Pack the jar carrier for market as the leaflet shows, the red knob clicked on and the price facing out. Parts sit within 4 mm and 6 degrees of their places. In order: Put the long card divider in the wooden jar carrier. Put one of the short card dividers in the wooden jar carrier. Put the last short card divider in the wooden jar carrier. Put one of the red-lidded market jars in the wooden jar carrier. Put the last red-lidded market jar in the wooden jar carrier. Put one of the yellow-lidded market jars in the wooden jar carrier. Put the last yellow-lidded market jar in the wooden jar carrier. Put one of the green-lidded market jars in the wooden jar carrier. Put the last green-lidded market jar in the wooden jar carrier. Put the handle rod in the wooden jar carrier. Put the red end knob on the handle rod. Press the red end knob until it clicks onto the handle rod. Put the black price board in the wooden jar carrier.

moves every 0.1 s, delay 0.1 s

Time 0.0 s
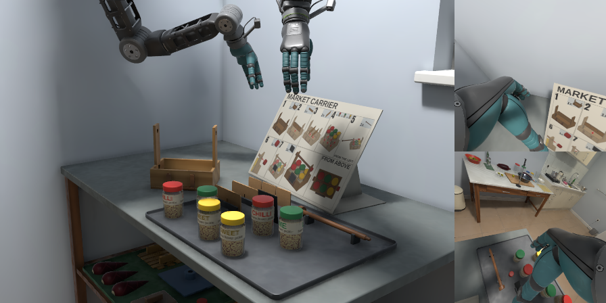C514 R545531534514599508473511404096t515488623i521606624m504606625r487607622e536433482 L524543643525594476475483405096t515512623i521394624m504394625r487393622e424514669

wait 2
Ri501500500r500489501
Ri502500500m501500500r500458494
Rm502500500r502437467
Rm502500500r503451448
Ri501500500r502480459
Rr501497481
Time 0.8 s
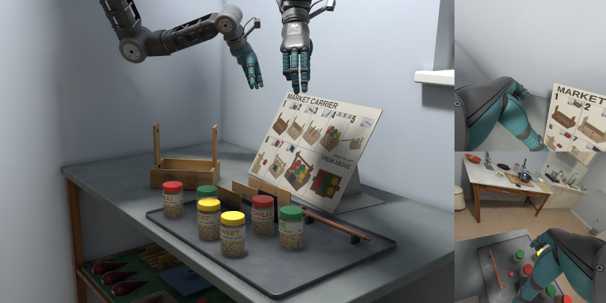C514 R545531534514599507473511404096t515488623i523606624m506606625r489542589e536433482 L524543643525594476475483405096t515512623i521394624m504394625r487393622e424514669

Rr500499493
Rt500501500i500499500m500499500r500500495
R498499502501503501500t500512501i500485501m500488500 L494500493500499498500
R495498506504507503500i500485501 L484500481499498496500
R491496509506511505500t500514501i500488500m500488500 L474501469499497493500
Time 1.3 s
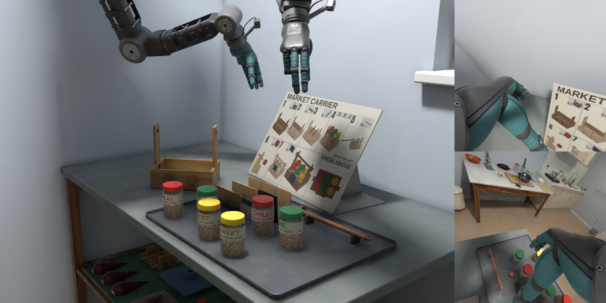C514 R544531534514599508472511405095t515492624i524600625m506602625r490540567e536433482 L523543642526593476475483405096t515512623i521394624m504394625r487393622e424515669

R488496511508514507500t500512500i500489500m500488500 L469501462499497491500e474511489
R488496512508515507500t500513500i500488500m500488500e487519485 L466501460499496490500e473510488
R488496512508516507500t500513500i500488500m500488500e489513488 L466501459498496490500e473509487
R488495512508515507500t500511500i500488500m500488500e494497495 L466501458498496490500e474508485
R488495513509515507500t500510500i500488500m500488500 L466501458498497490500e475507484
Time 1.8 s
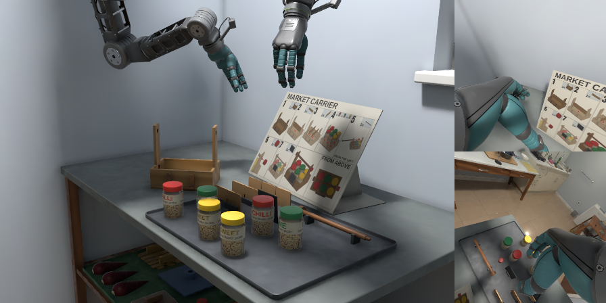C514 R539529540506598518449518416052t515513624i524578625m506582625r490540566e531440476 L508543624541588476478484404096t515512623i521394624m504394625r487393622e411520663

R488496512508515507500t500509500i500495500m500488500 L466501458498496490500e477507483
R488496512508516507500t500508500i500496500m500495500 L466501458498496490500e478506482
R488496512508516508500t500503500m500496500 L466501458498496490500e480505481
R488495512509515507500 L466501459499496491500e481504480
R489496510508513507500t500506499i500496499m500495499r500501498 L470501464499497492500e480503478
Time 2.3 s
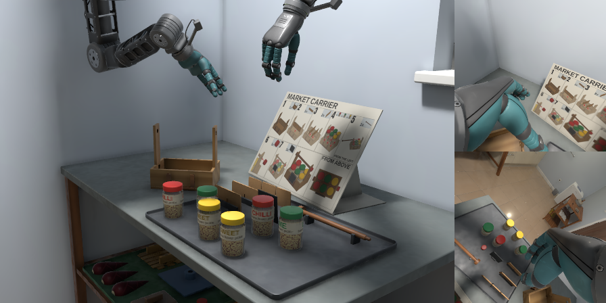C514 R532526547501595531427522436027t515526625i524567626m506568626r490540566e530431476 L492543603558578477482484403096t515512623i521394624m504394625r487393622e400523655

R491497508506511505500t500502500i500499500m500499500r500501500 L476501471499498493500e477502477
R495498506504507503500i500501500m500501500 L485500482499499495500e480501482
R497499503502503502500r500500501 L494500492
Rt500499500i500501500
hold
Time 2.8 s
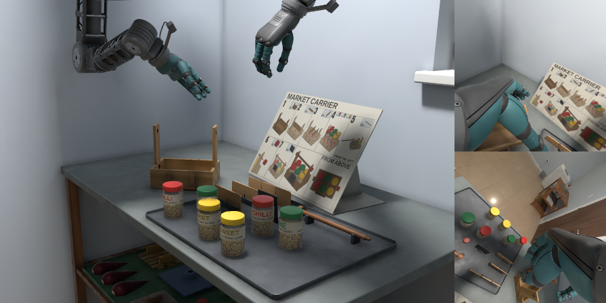C514 R528525551500592539416521450023t515528624i524566625m506566625r490541566e528426476 L482543591566572478484485402096t515512623i521394624m504394625r487393622e391524646

hold
B499500500
B493500503
B483500508
L498500499 B471500514
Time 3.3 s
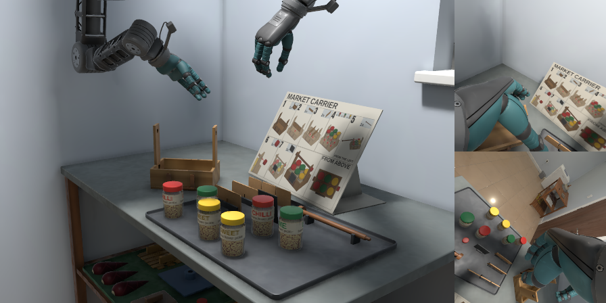C514 R528525551499592539416521450024t515527624i524566625m506566625r490541566e528426476 L481543591566572478484485402096t515512623i521394624m504394625r487393622e390524645

B459500519
B449501524
B441502528
B435504530
B431505532
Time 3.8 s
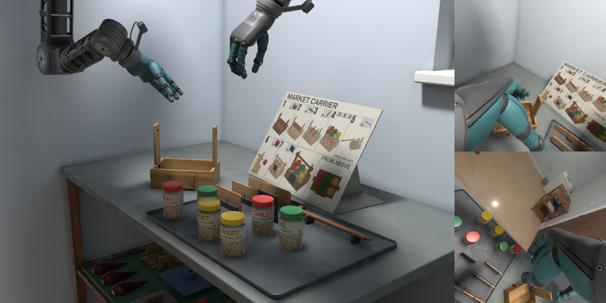C514 R510525544496592539420520444024t515527624i524566625m506566625r490541566e518426471 L461543581568572483492485401096t515512623i521394624m504394625r487393622e368524630

B428507533
B429508534
B431510533
B436510531
B443511527
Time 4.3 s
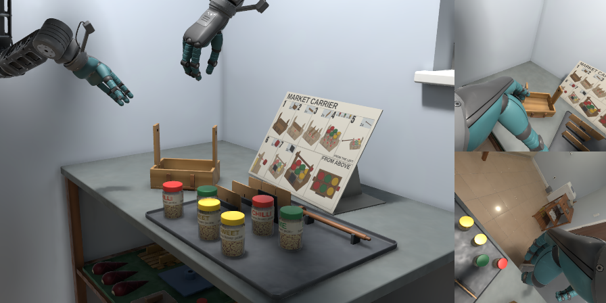C514 R483525535492592538427520435024t515527624i524566625m506566625r490541566e500426462 L430543565569572491503485401096t515512623i521394624m504394625r487393622e333524604

B451510523
B461509519
B472507514
B484505508
hold
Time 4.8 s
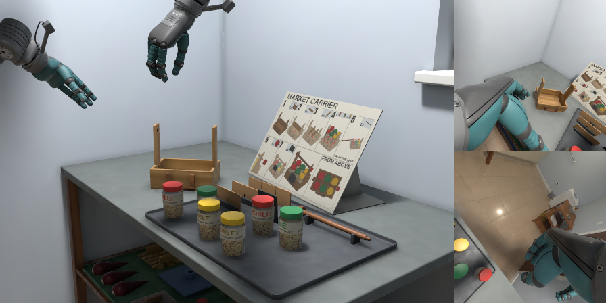C514 R466525529489592538432520430024t515527624i524566625m506566625r490541566e487426458 L411543556570572496510485402096t515512623i521394624m504394625r487393622e309524585

hold
hold
hold
hold
hold
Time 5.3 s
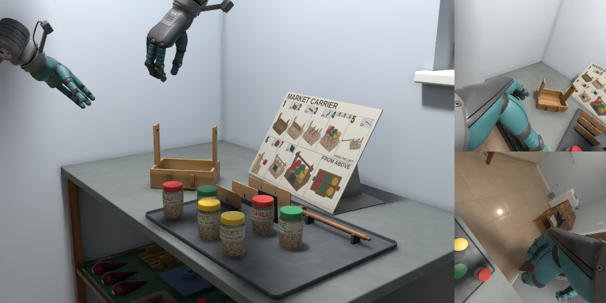C514 R466525530489592538432521430024t515527624i524566625m506566625r490541566e486426457 L411543556570572496510485402096t515512623i521394624m504394625r487393622e308524584

hold
R500500501500501500500
R499500505502504501500
R498499512504510503500
R498498520506516506500
R499497528508523508500
R502495536510529510500e498512493
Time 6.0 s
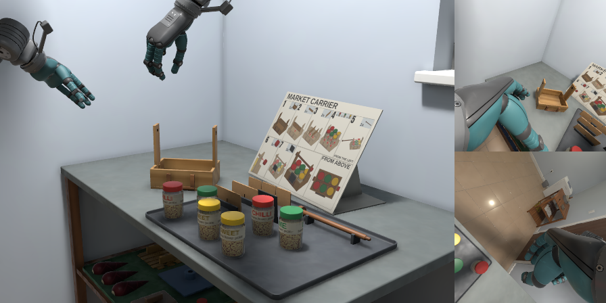C514 R465524536491589545420520443024t515527624i524566625m506566625r490541566e486427457 L410543556570572496510485402096t515512623i521394624m504394625r487393622e308524584

R506492542511535512500e497515491
R513489548511540515500e498517492
R522486551511544517500e499516495
R532485552511548519500e500516497
R542485549510551522500e500518497
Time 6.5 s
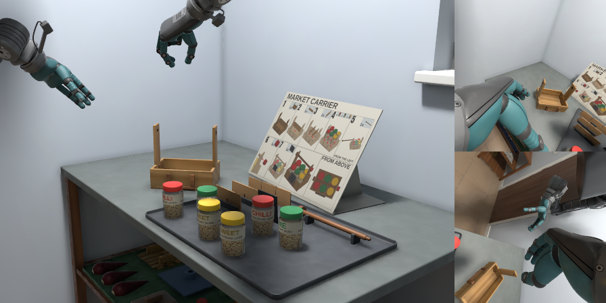C514 R472519559507579561400503507024t515527624i524566625m506566625r490541566e485434453 L410543556570572496510485402096t515512623i521394624m504394625r487393622e308524584

R551488544509553524500e501520499
R558492537507554526500e503521502
R562498529504554528500e504520505
R562505520502553529500
R559512511501551529500
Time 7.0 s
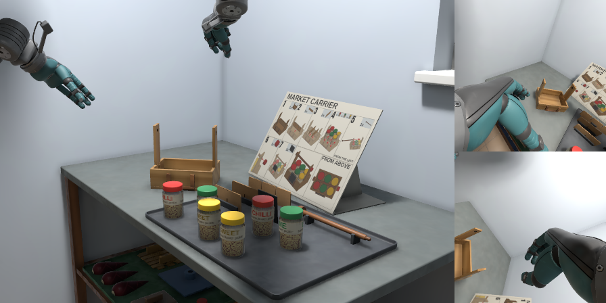C514 R500515577526581553453463580024t515527624i524566625m506566625r490541566e486444454 L410543556570572496510485402096t515512623i521394624m504394625r487393622e308524584

R553519504499548529500
R546524498497544528500e507517512
R538526494495540526500e508511514
R530526490494537523500e508506514
R521526488493533521500
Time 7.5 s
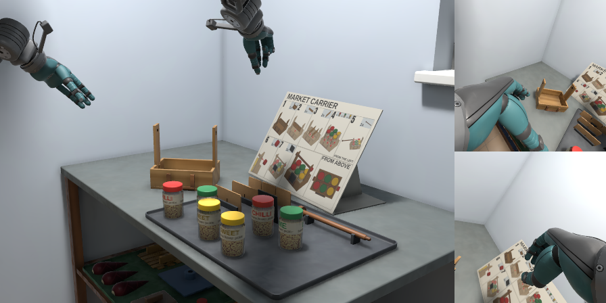C514 R523526576517594531540465585024t515527624i524566625m506566625r490541566e488452459 L410543556570572496510485402096t515512623i521394624m504394625r487393622e308524584

R513524487492528518500
R508520488493523516500
R505515490494517512500
R503510492496512508500e503500506
R501506495497508505500
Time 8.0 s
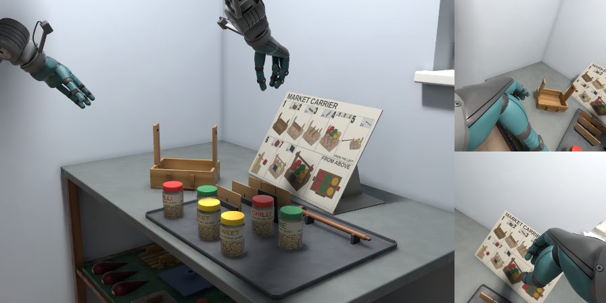C514 R528537570499599517577490563024t515527624i524566625m506566625r490541566e491455464 L410543556570572496510485402096t515512623i521394624m504394625r487393622e308524584

hold
hold
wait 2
R500502500 L500502500
R500507500e500506500 L500506500e500507500
R500513500e500512500 L500512500e500513500
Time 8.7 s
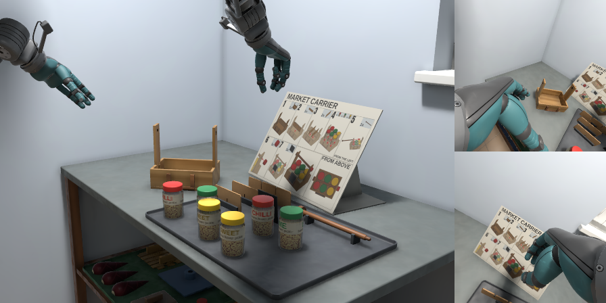C514 R528538569497599515581493559024t515527624i524566625m506566625r490541566e491455465 L410543556570572496510485402096t515512623i521394624m504394625r487393622e308524584

R500518500e500519500 L500518500e500520500
R500521500e500522500 L500522500e500521500
R500527500e500524501 L500527500e499523500
R500528500e500525502 L500528500e499522500
R500525500e500523501 L500525500e499522500
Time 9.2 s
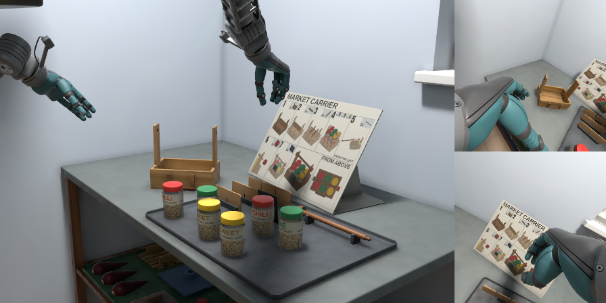C514 R528547569497599515581493559024t515527624i524566625m506566625r490541566e491464465 L410552556570572496510485402096t515512623i521394624m504394625r487393622e308533584

R501522500e500522500 L500522500e500522500
R501522500e500522500 L500522500e500522500
R500522500e500522500 L500521500e500522500
R499522500e500522500 L500522500e500522500
R500521500e500522500 L500521500e500522500
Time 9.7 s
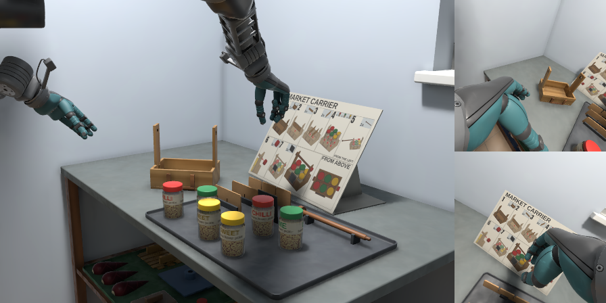C514 R528560569497599515581493559024t515527624i524566625m506566625r490541566e492476466 L410565556570572496510485402096t515512623i521394624m504394625r487393622e307544584

R500521500e500521499 L500521500e500522500
R500521500e500521500 L500521500e500522500
R500522500e500522500 L500523500e500522500
R500522500e500522499 L500521500e500522500
R500521500e500522500 L500521500e500522500
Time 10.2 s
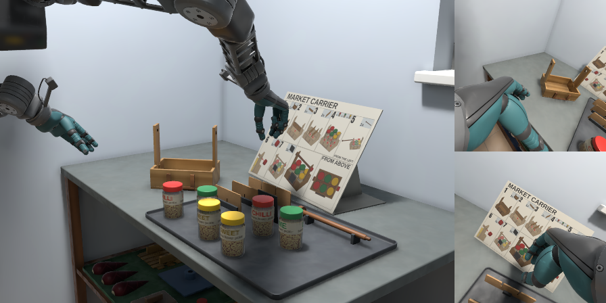C514 R528570569497599515581493559024t515527624i524566625m506566625r490541566e492487466 L410576556570572496510485402096t515512623i521394624m504394625r487393622e307555584

R500522500e500522500 L500522500e500522500
R500522500e500522500 L500522500e500522500
R500522500e500522500 L500522500e500522500
R500522500e500522500 L500521500e500522500
R500522500e500522500 L500522500e500522500
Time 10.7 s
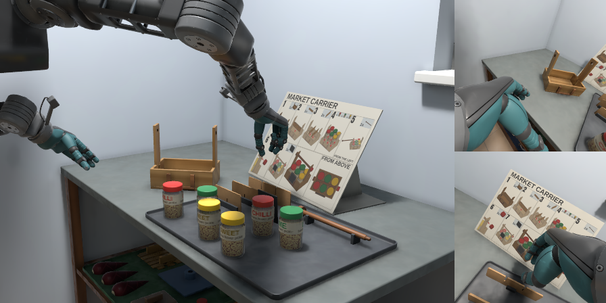C514 R528581569497599515581493559024t515527624i524566625m506566625r490541566e492498466 L410586556570572496510485402096t515512623i521394624m504394625r487393622e307566584

R500521500e500521499 L500520500e501522500
R500517500e500520498 L500517500e501522500
R500512500e499516498 L500512500e502519500
L500507500e501511500
R500501500
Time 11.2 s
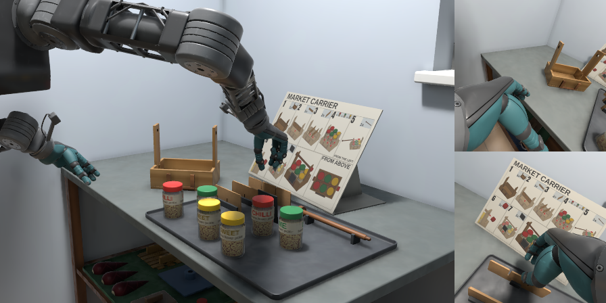C514 R528591569497599515581493559024t515527624i524566625m506566625r490541566e491508465 L410596556570572496510485402096t515512623i521394624m504394625r487393622e308577584

hold
hold
hold
R500501500
R500505501
R501516504500500499500
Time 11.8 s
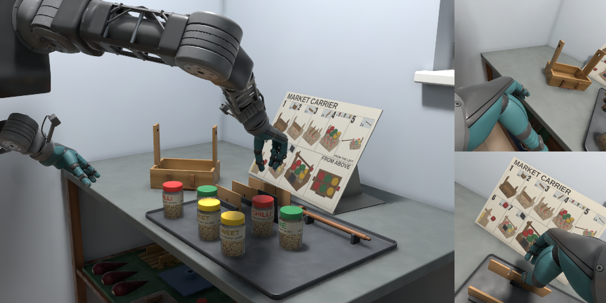C514 R528591569497599515581493559024t515527624i524566625m506566625r490541566e491508465 L410596556570572496510485402096t515512623i521394624m504394625r487393622e308577584

R501528506 L500500500
R501533505
R500532503
R500528501
R499522501
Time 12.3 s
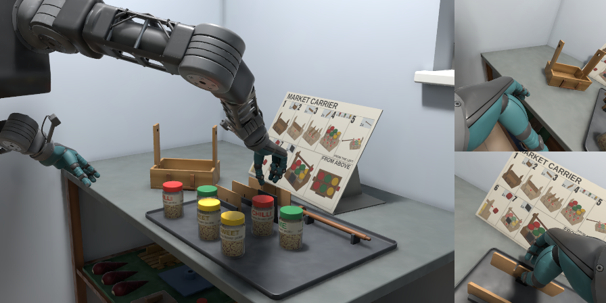C514 R528603571498599515581493559024t515527624i524566625m506566625r490541566e493514470 L410596556570572496510485402096t515512623i521394624m504394625r487393622e308577584

R500512500
hold
hold
hold
Rt500503500i500498500m500498500
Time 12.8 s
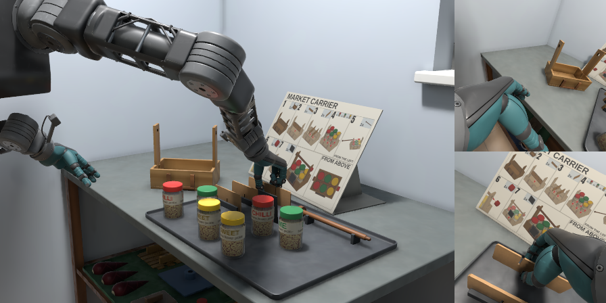C514 R528609571498599515581492559024t515527624i524566625m506566625r490541566e493517472 L410596556570572496510485402096t515512623i521394624m504394625r487393622e308577584

Rt500505500i500495500m500495500
Rt500505500i500495500m500495500
Rt500505500i500495500m500495500
Rt500504500i500495500m500495500
Rt500504500i500495500m500495500
Rt500504500i500495500m500495500
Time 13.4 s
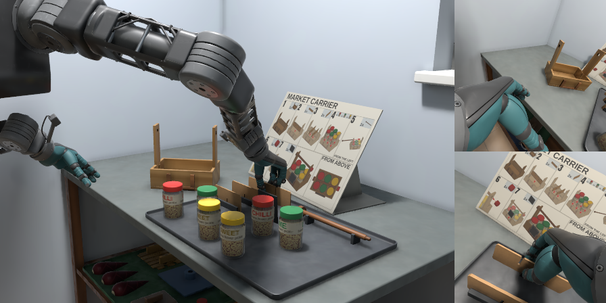C514 R528609571498599515581492559010t515534624i524559626m506559625r490541566e493517472 L410596556570572496510485402096t515512623i521394624m504394625r487393622e308577584

Rt500505500i500495500m500495500
Rt500505500i500494500m500495500
Rt500502500i500496500m500498500
Rt500505498i499498498m500498498r500500499
Rt501510496i498497498m500497497r500500497
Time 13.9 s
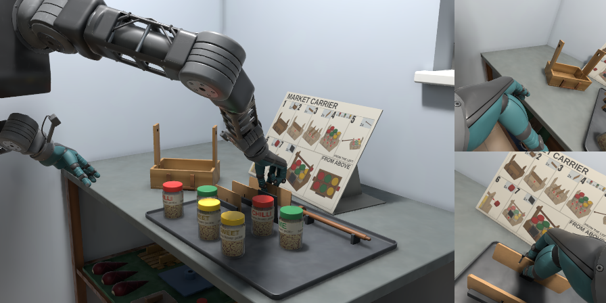C514 R528609571498599515581492559000t515538625i524553626m506553626r490541566e493517472 L410596556570572496510485402096t515512623i521394624m504394625r487393622e308577584

Rt501513495i498496498m500495497
Rt501511496i499495498r500500497
Ri499494498r500500497
hold
Rr500500497
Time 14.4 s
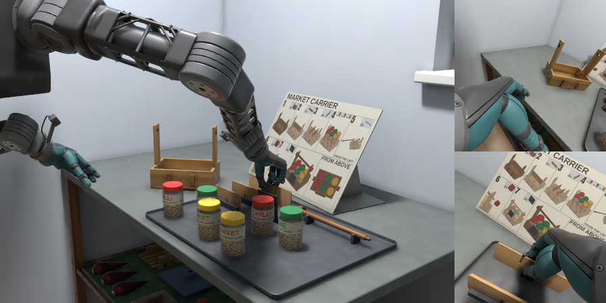C514 R528609571498599515581492559000t515540624i523553625m507553625r490541563e493517472 L410596556570572496510485402096t515512623i521394624m504394625r487393622e308577584

hold
Rr500501497
hold
hold
Rr500501498
R501500501
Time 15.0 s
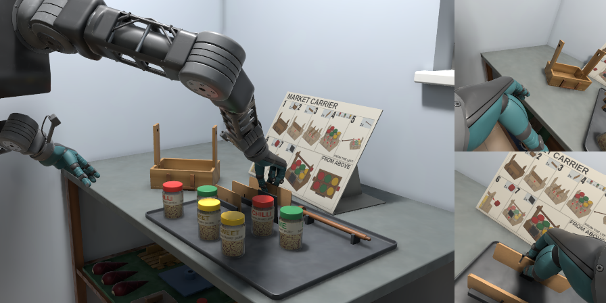C514 R528609571498599515581492559000t515540624i523553626m507553625r490542557e493517472 L410596556570572496510485402096t515512623i521394624m504394625r487393622e308577584

hold
hold
R500500500
R500498500
R500493500
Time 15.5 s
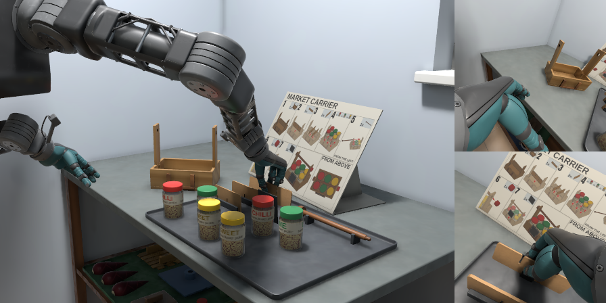C514 R528609571498599515581493559000t515539624i523553625m507553625r490542556e493517472 L410596556570572496510485402096t515512623i521394624m504394625r487393622e308577584

R500486500
R500479499
R500475500
R500476500
R500481501
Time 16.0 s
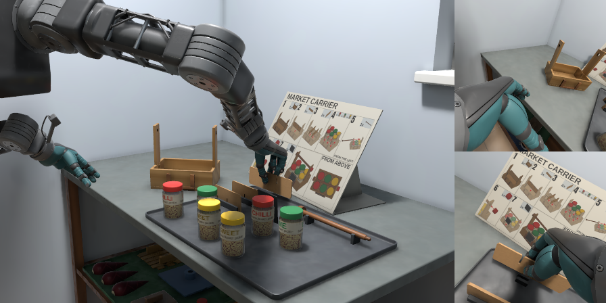C514 R528600571498599515581492559000t515539624i523553626m507553625r490542556e492514469 L410596556570572496510485402096t515512623i521394624m504394625r487393622e308577584

R500489500
hold
hold
hold
hold
R500483500
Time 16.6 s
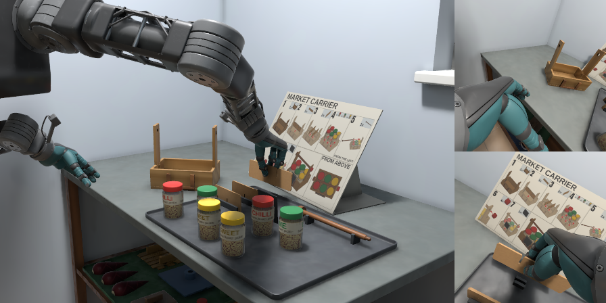C514 R528596571498599515581492559000t515539624i523553626m507553625r490542556e492512468 L410596556570572496510485402096t515512623i521394624m504394625r487393622e308577584

R500464500
R501448500
R500443501
R497441503499499500500
R492443505499498500500
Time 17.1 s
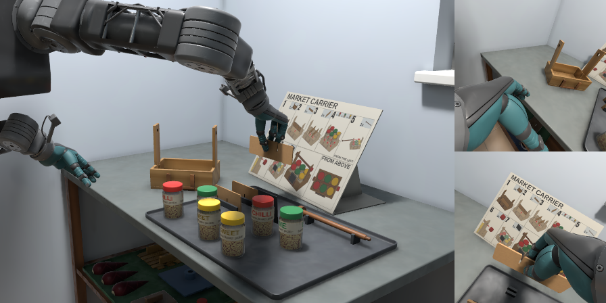C514 R528576571498599515581492559000t515539624i523553625m507553625r490542556e491506463 L410596556570572496510485402096t515512623i521394624m504394625r487393622e308577584

R480452513500496500500
R468464521501495500500
R457480529501493500500e508501515
R452492532501493499500
R450499533501492499500
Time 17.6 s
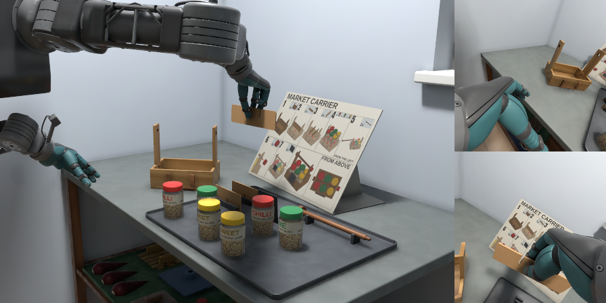C514 R514557580498599516575491565000t515539624i523553625m507553625r490542556e492503464 L410596556570572496510485402096t515512623i521394624m504394625r487393622e308577584

R450501532501492500500
R450501532501492500500 L500500500
R451500533501492499500
R450501533502492499500
R451502532502492500500e506513539
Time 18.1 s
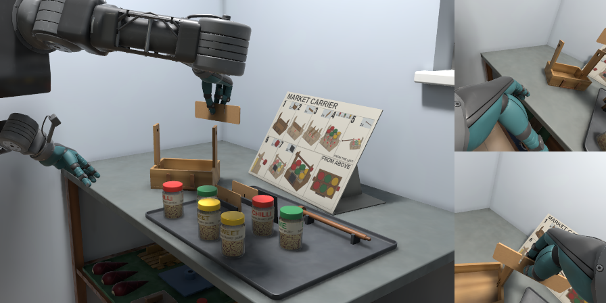C514 R489557597497599517566489575000t515539624i523553625m507553625r490542556e497509479 L410596556570572496510485402096t515512623i521394624m504394625r487393622e308577584

R453511530501492500500
R458521528501493499500
R469538520501495500500
R482550511501497500500
R493558503e493522506
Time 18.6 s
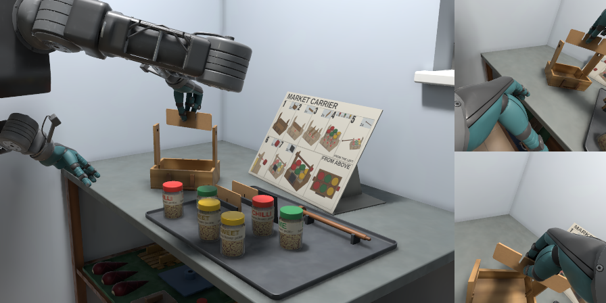C514 R469568610495598519557487581000t515539624i523553625m507553625r490542556e497518498 L410596556570572496510485402096t515512623i521394624m504394625r487393622e308577584

R498557501
R500549500
R500539500
R501522499
hold
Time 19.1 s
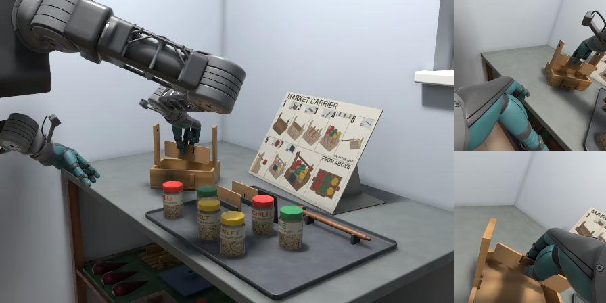C514 R468592611496598519556487582000t515539624i523553625m507553625r490542556e494529499 L410596556570572496510485402096t515512623i521394624m504394625r487393622e308577584

hold
hold
hold
R499500502500494500500
R498500503500488500500
R498500503500483500500
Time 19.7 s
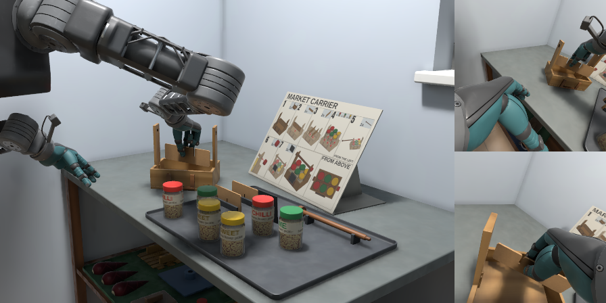C514 R467593611495598519554487583000t515539624i523553625m507553625r490542556e494529499 L410596556570572496510485402096t515512623i521394624m504394625r487393622e308577584

R498501502500481500500
R500501501500479500500e506484498
R500502500499480500500
R502502502493486501500
R501502504487492503500
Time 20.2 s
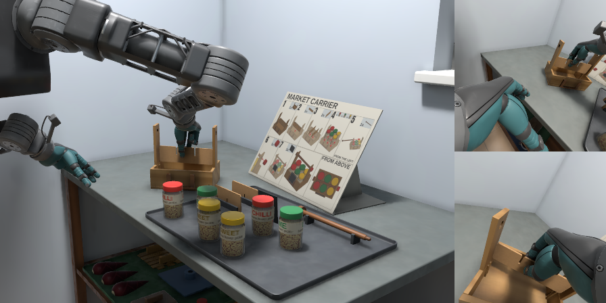C514 R467593611490598516524487596000t515539624i523553625m507553625r490542556e496523498 L410596556570572496510485402096t515512623i521394624m504394625r487393622e308577584

R501501507482497504500
R502502507480499503500
R501502507480500503500
R501503507480500503500
R501502506483500503500e495493532
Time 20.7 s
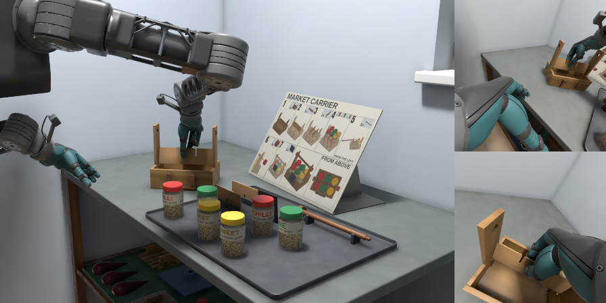C514 R467595613484598486518516597000t515540624i523553626m507553625r490542556e497517512 L410596556570572496510485402096t515512623i521394624m504394625r487393622e308577584

R501501505487500502500
R501500503493500501500
hold
R500500500499500500500
hold
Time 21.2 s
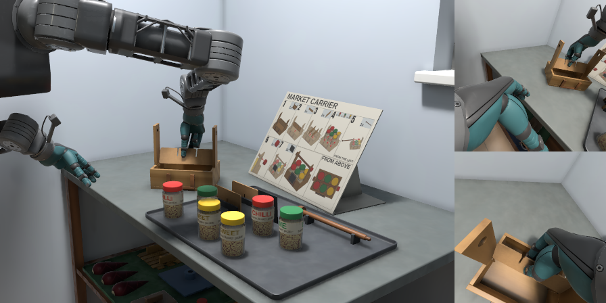C514 R467595614481593468517535592000t515540624i523553626m507553625r490542556e495516523 L410596556570572496510485402096t515512623i521394624m504394625r487393622e308577584

hold
R500501500
R500503500500499500500
R500504500
R500504501501499500500
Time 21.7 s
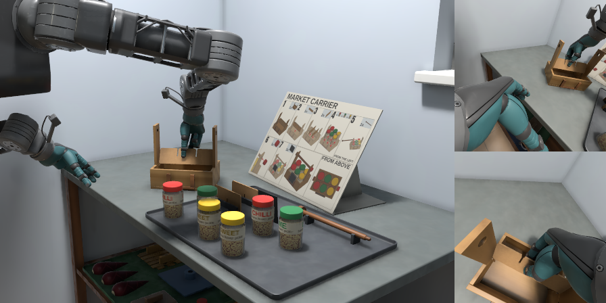C514 R467595614481593468516535592000t515540624i523553626m507553625r490542556e495516523 L410596556570572496510485402096t515512623i521394624m504394625r487393622e308577584

R500503501503500500500
R500502500505500500500t502511496i499495498r500501500
R500500497508500499500
R499499495512500498500
R499499493515501498500
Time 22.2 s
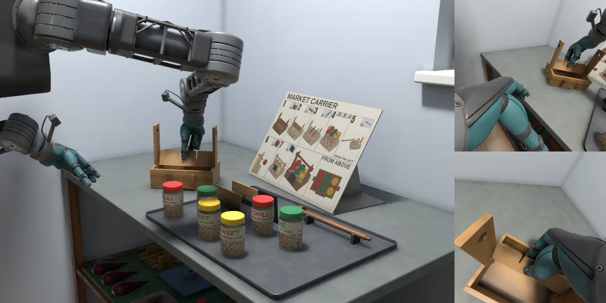C514 R467597615482595474516529594000t515540624i524553625m507553625r490543556e495517520 L410596556570572496510485402096t515512623i521394624m504394625r487393622e308577584

R499500493517500498500
R499500493517500498500
R499501493515500497500
R499502494513500498500
R499503495511500499500
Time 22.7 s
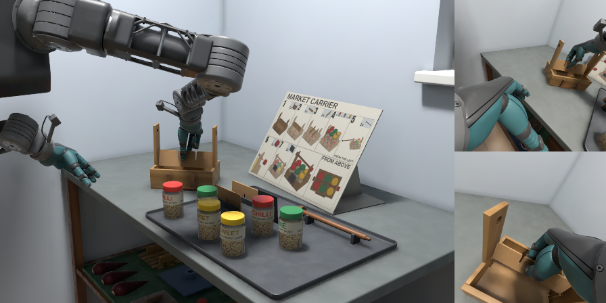C514 R467597612486599500517502599000t516540624i524553625m507553625r490543556e497519506 L410596556570572496510485402096t515512623i521394624m504394625r487393622e308577584

R499504496508500499500
R499504497506500499500
R500504498504500499500
R500505498503500500500
R500506499
